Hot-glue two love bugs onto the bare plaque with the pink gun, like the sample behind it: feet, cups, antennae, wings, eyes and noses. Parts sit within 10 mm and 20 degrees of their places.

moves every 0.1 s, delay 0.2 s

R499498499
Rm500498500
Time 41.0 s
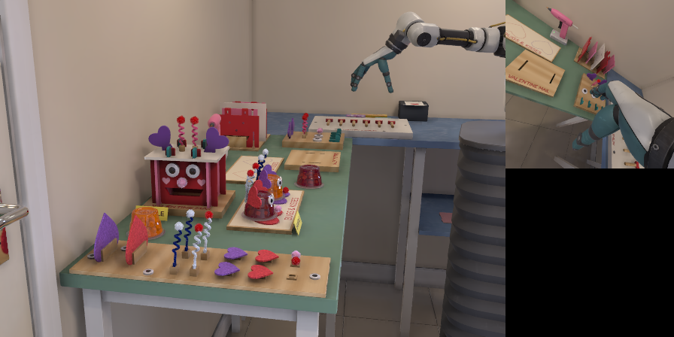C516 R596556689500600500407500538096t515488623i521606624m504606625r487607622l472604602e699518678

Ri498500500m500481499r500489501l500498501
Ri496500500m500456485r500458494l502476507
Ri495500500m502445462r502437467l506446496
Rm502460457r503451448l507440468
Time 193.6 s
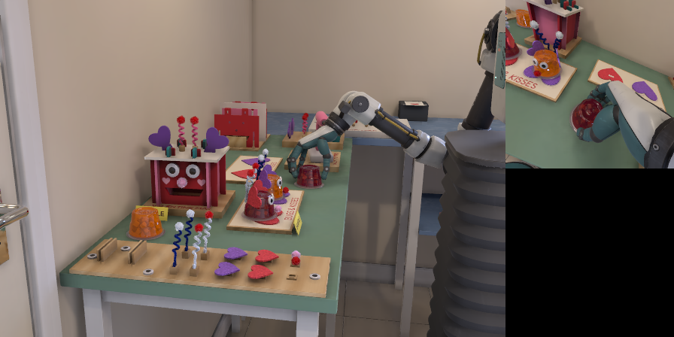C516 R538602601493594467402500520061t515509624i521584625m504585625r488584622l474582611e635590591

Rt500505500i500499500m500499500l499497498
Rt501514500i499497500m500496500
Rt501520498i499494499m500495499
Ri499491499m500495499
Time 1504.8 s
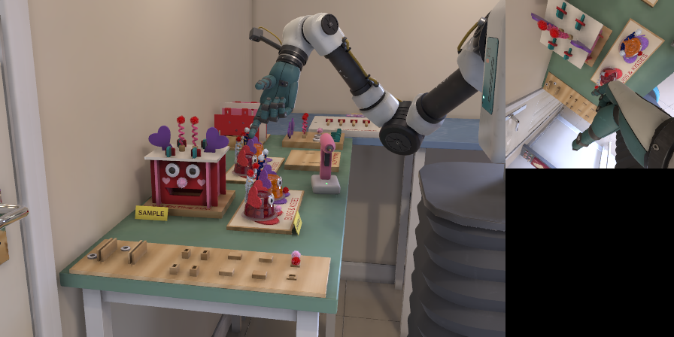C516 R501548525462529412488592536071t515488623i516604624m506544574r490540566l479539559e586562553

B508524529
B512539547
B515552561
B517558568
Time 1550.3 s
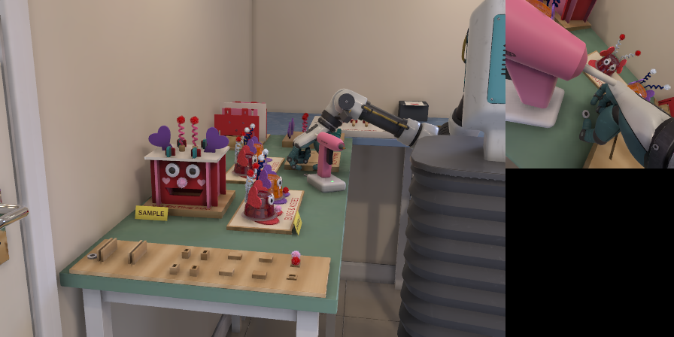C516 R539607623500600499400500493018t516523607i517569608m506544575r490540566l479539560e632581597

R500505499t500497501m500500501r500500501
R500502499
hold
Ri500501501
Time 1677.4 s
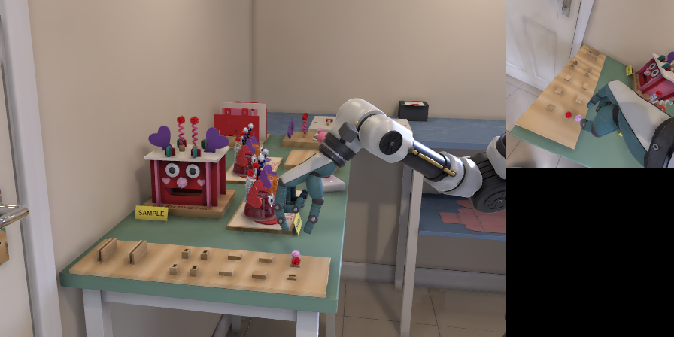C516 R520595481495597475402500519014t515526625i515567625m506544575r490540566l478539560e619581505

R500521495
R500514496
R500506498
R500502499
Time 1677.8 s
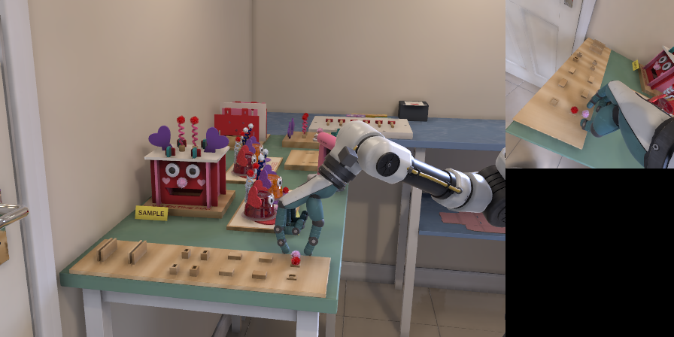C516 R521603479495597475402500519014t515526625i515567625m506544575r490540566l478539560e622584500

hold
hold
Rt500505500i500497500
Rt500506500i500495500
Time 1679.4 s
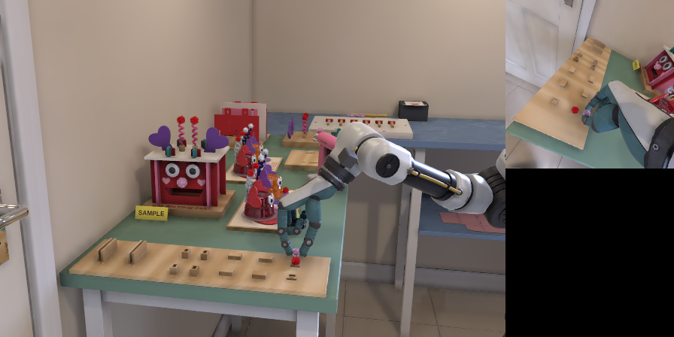C516 R520602479495597475402500520001t515535625i516559626m506544570r491540562l479539557e622584499

Rm500500497r500501498l500501499
hold
hold
R498488500500499500500
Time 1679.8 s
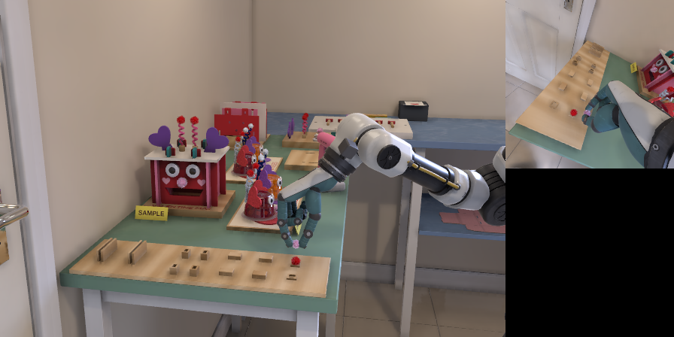C516 R520599479495597475402500519001t515536624i516559625m506544567r490541559l479540554e620584501

R494475501500498500500
R490459502500497500500
R488450502500497499500
R488444504501496499500
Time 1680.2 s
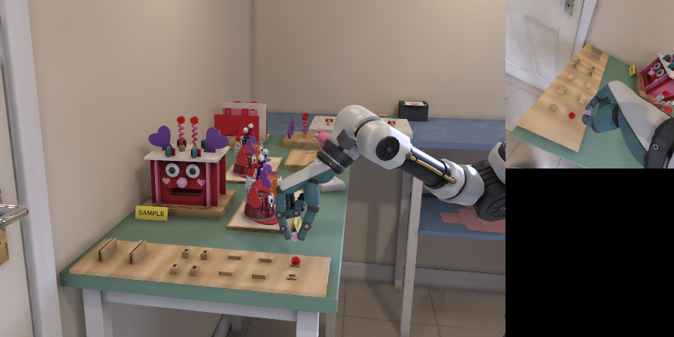C516 R518592480496597474402500517001t515536624i516559625m506544566r490541559l479540554e615581505

R487442505502495499500
R485449508502494499500
R481458509501493499500
R480473509500494499500t502506498l500501499
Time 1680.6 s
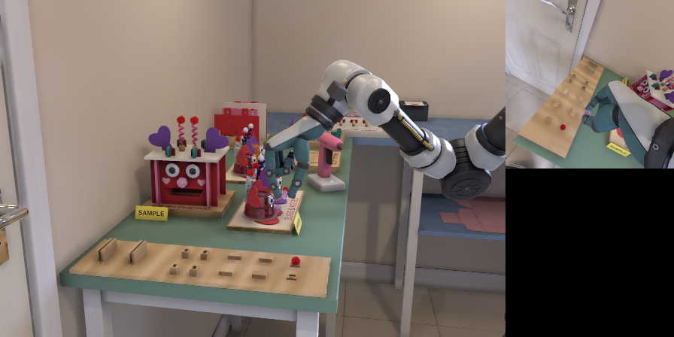C516 R514573482498597476401501512001t515536624i516559625m506544566r490541559l479540554e605574510

R482486507499495500500
R490495503499497500500
hold
hold
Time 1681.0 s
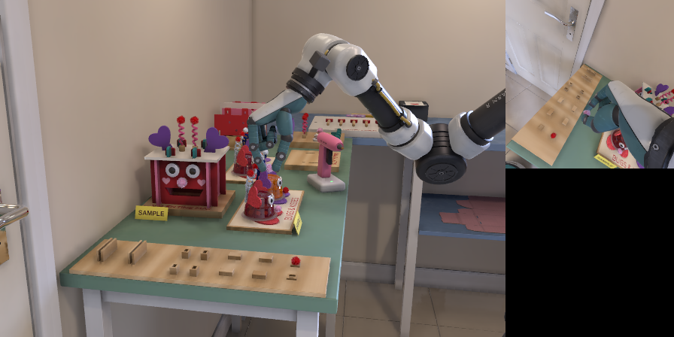C516 R507565485501597475400502505001t516536624i516559625m506544566r490541559l478541553e594566512

R501499499
hold
B501498497
B505490489
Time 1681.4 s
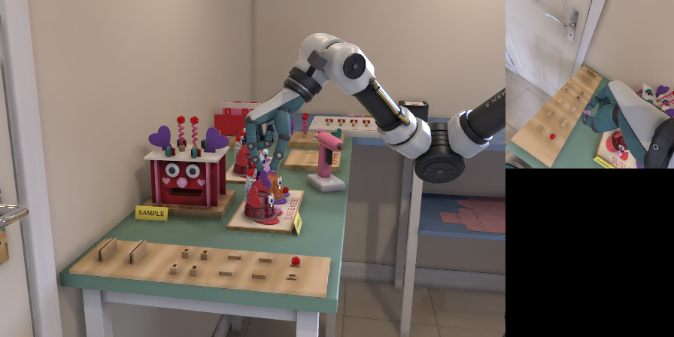C516 R507564485501597475400502504001t516536624i516559625m506544566r490541559l478541553e593566512

B510479477
B514467464
B518457453
B522448444
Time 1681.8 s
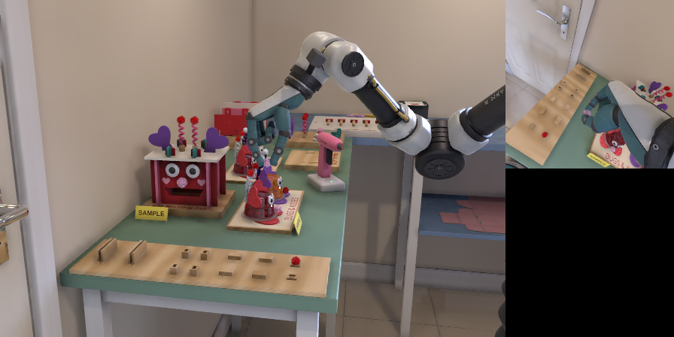C516 R507564499499597476401502510001t516536624i516559625m506544566r490541559l478541553e595565522

Rt500506499 B524442437
B525437432
B526436430
B526436430
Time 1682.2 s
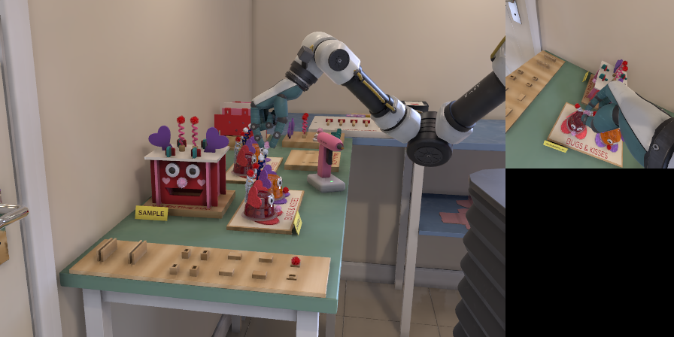C516 R510565544495597476404502527001t516535625i516558625m506544566r490541559l478541553e601565551

B524439433
B522444439
B520450446
B517459455
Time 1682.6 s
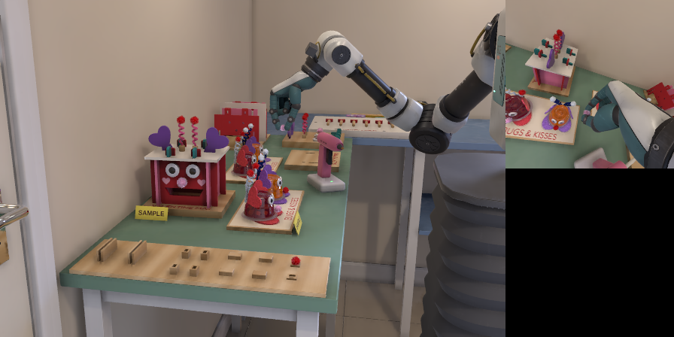C516 R521565586491597477410502543001t516535625i516558625m506544566r490541559l478541553e610566573

B513470466
B509482479
hold
hold
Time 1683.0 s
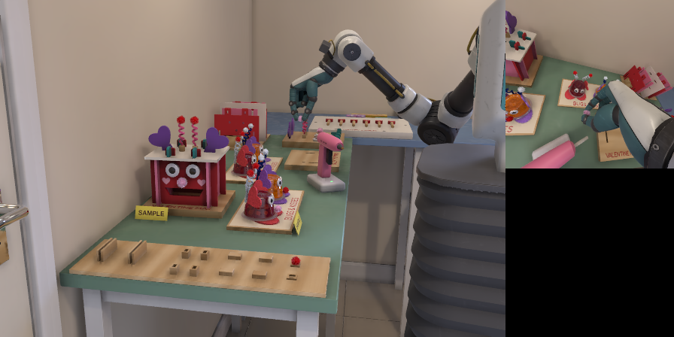C516 R533565614488597478415502553001t516535625i516558625m506544566r490541559l478541553e621566592

hold
hold
hold
hold
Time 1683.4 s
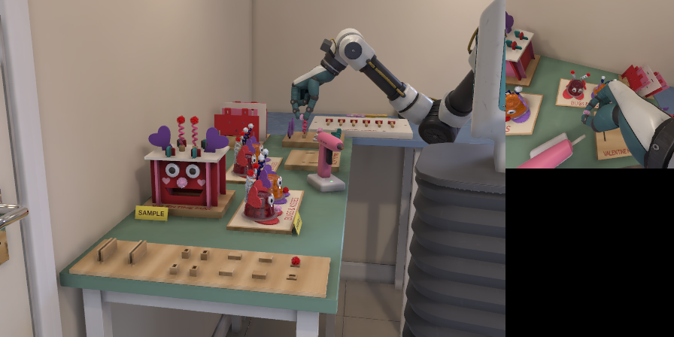C516 R534564613488597478416502554001t516535625i516558625m506544566r490541559l478541553e622566594

hold
hold
hold
hold
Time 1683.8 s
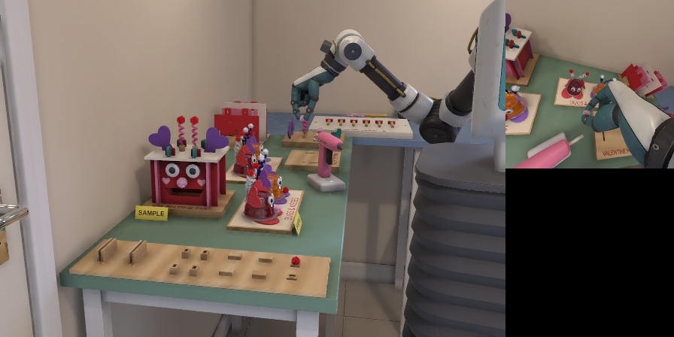C516 R534565615488597478416502554001t516535625i516558625m506544566r490541559l478541553e622566594

hold
R494511506499497498500
R489526515499495497500
R488544522500494497500
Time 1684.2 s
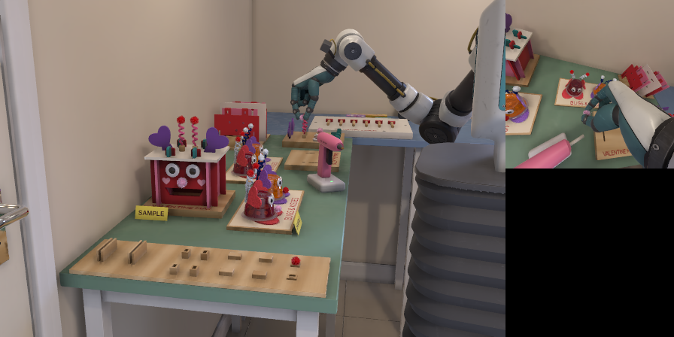C516 R534565615488597478416502554001t516535625i516558625m506544566r490541559l478541553e622566594

R493555525502495500500
R496563521502495503500
R497564514500496505500
R498556506500497505500
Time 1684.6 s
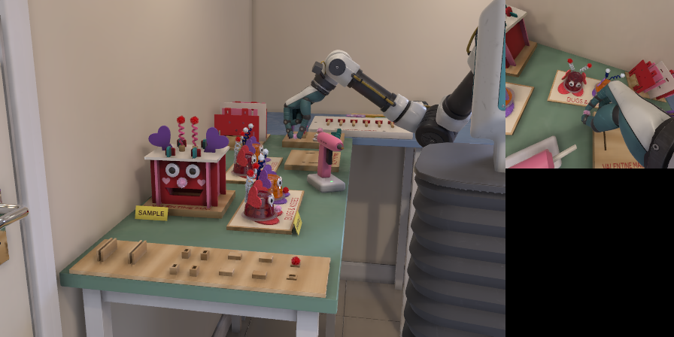C516 R530582623493597477412504547001t516535625i516558625m506544566r490541559l478541553e619569591

R499546501
R501530499
R501518498
R501507499
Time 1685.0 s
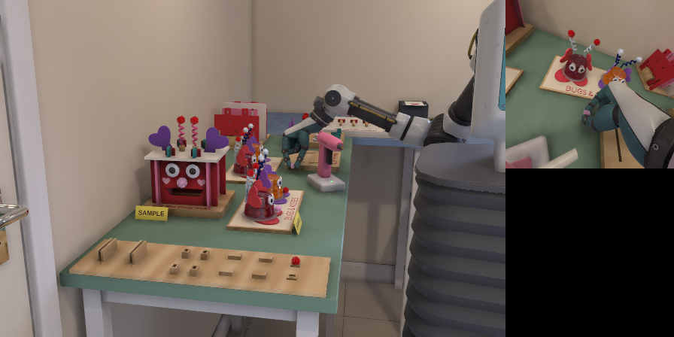C516 R529603626489597476410500544001t516535625i516558625m506544566r490541559l478541553e623574586

hold
hold
hold
Rt500503499i501497499
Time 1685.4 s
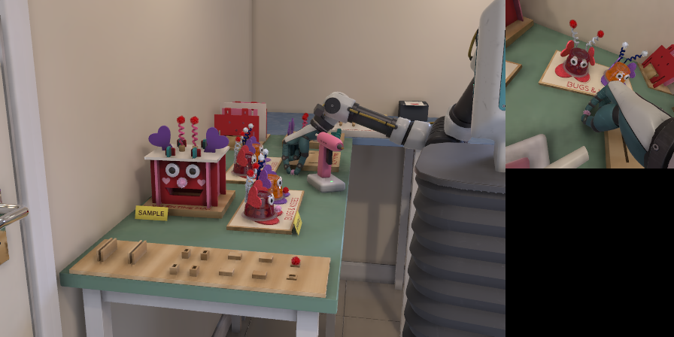C516 R529606626489597477410500544001t516536625i516558625m506544566r490541559l478541553e623575584

Rt499500500i500499500
Rt500498500i500502500
Rt500495500i499504500
Rt500490500i499509500m500500502r500500502l500500501
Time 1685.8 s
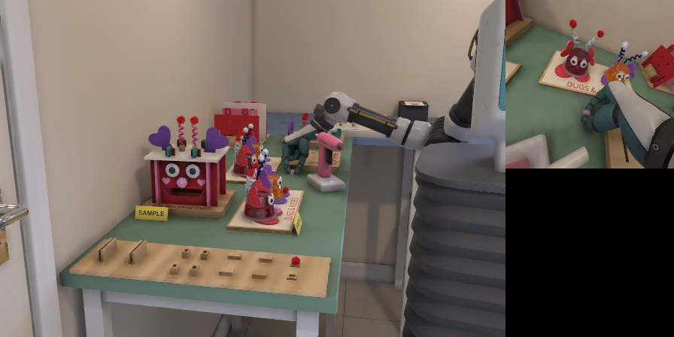C516 R529606626489597477410500544002t516535625i516560626m506544566r490541559l478541553e623575584

Rt499489500i499508500r500500503l500499504
Rt499491500m500500502r500500504
Rt499494499m500500502l500500502
Rt499497499m500500502r500500502l500500502
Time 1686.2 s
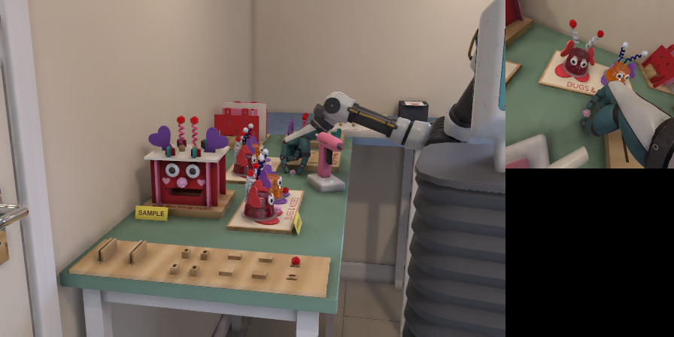C516 R529606626489597477410500544016t516525625i515568626m506544568r490541562l478540556e623575584

Rt499499500m500500502r499500502
R500494499t500503500m500500502
R500487499t500504501m500500502r500500502
R500478499i500499499m500500502r500499501l501499501
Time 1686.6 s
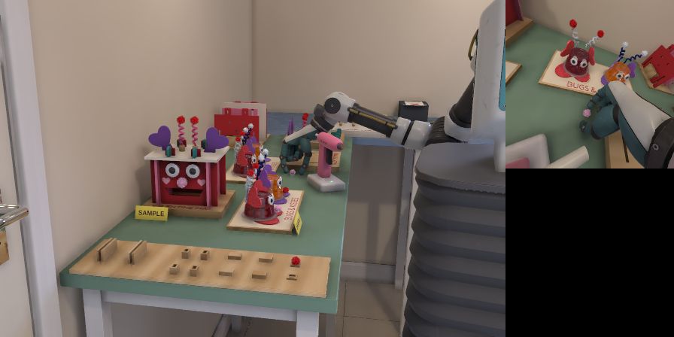C516 R529606626489597477410500544019t515523624i515569626m506544570r490541564l478540558e623575585

R500471499t500502500i500498500m500500502r500499501
R500471499m500500502
R500476498m500500502
R501485498
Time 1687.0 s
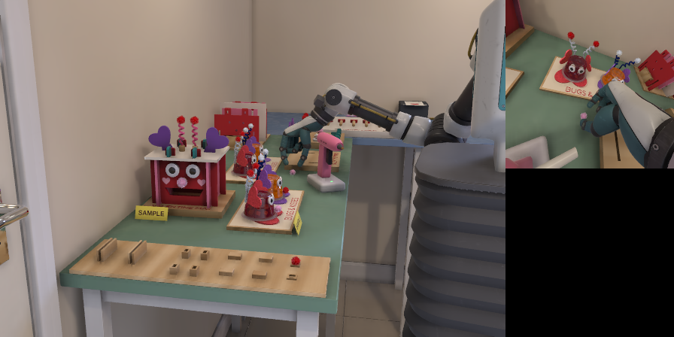C516 R529599626489597477410500544015t515526624i515568625m507544572r490540566l479539559e623573587

hold
hold
R500498499
hold
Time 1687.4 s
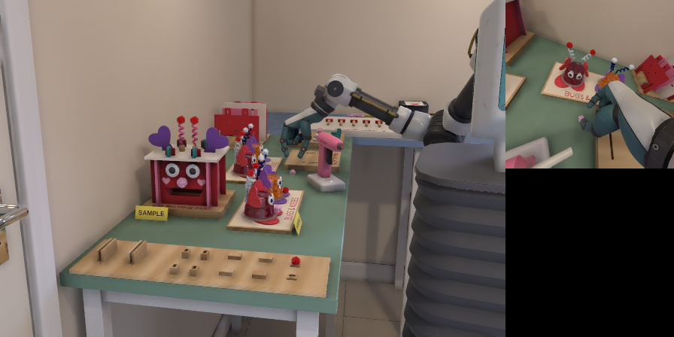C516 R529594626489597477410500544014t515527624i515567626m507544574r490540566l479539559e623572589

hold
Rt500496501i500506501m499500504r500500501
Rt499484503i500517502m499502520r500498512l501499504
Rt500471501i503527501m497522542r498512541l501501526
Rt500468497i506530497m497555544r496544553l497524546
Rt500477496i506520496m499553528r497565538l491558539
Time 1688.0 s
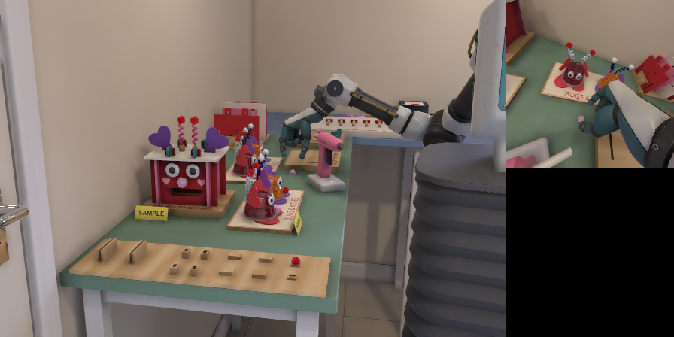C516 R529594626489597477410500544031t515516627i515580628m506543588r490538575l479538563e623571589

Rt500488497m501537508r500547514l493558517
Ri501506498m501517500r501525500l496539495
Rr501511499l501513495
Rl500507496
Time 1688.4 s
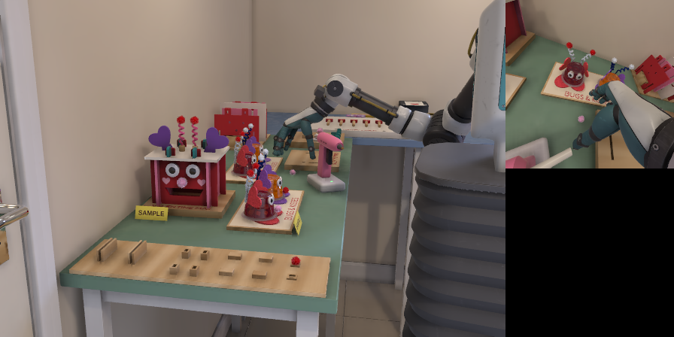C516 R529594626489597477410500544096t515488623i521601626m504601626r487599623l472594607e623572589

Rr500503499l500505497
hold
Rl500501500
hold
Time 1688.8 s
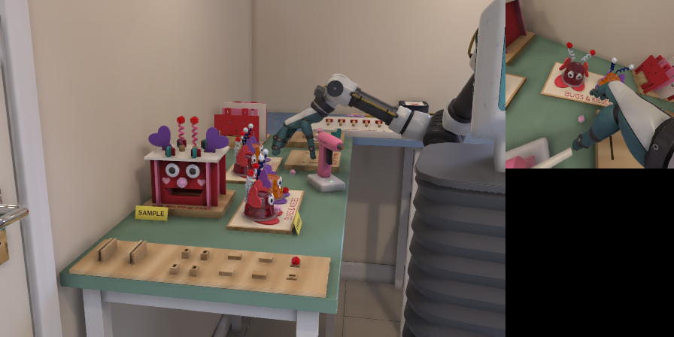C516 R529594626489597477410500544096t515488623i521603625m504606625r488607622l472604602e623572589

R503497497495498502500
R508497494488496504500
R514496491479493506500
R517494487471491508500
R519492485467490509500
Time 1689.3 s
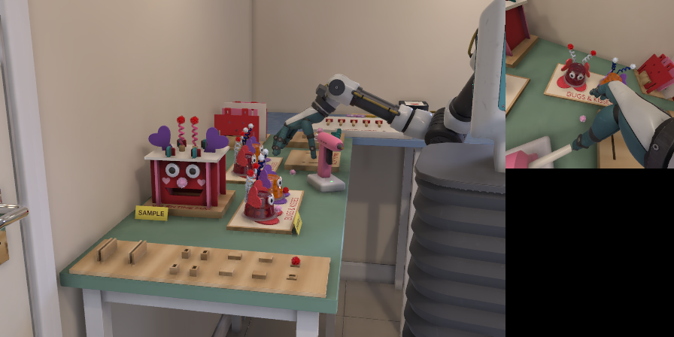C516 R530594625487595470409501542096t515488623i521603625m504606625r487607621l472603603e626570591

R519493484465490510500
R520494483464490511500
R519494482462489511500
R519493481462489511500
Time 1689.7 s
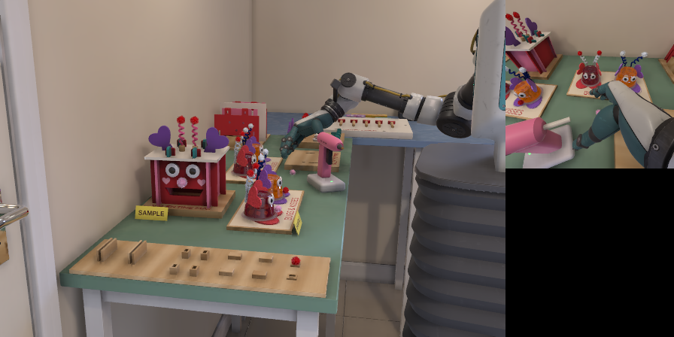C516 R536592619484574435404506529096t515488623i521603625m504606625r487607621l472603603e635560599

R518494480463489511500
R516495482468490510500
R512496486475492508500
R508497490484495505500
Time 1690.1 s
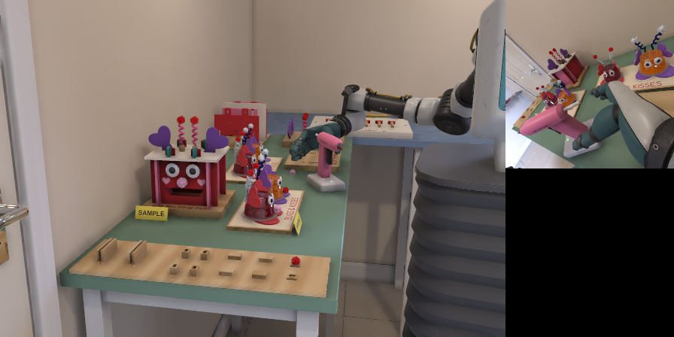C516 R545588610489527404401501512096t515488623i521603625m504606625r487607621l472603603e629561599

hold
R502498497
hold
R501498498500500500500
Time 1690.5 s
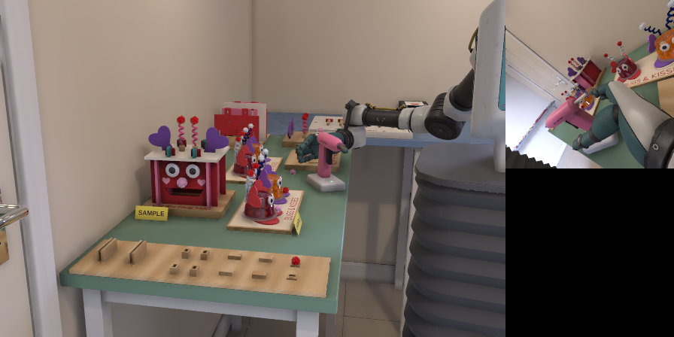C516 R547587607494507400400497506096t515488623i521603625m504606625r487607621l472603603e626562598

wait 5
R502498498
hold
hold
hold
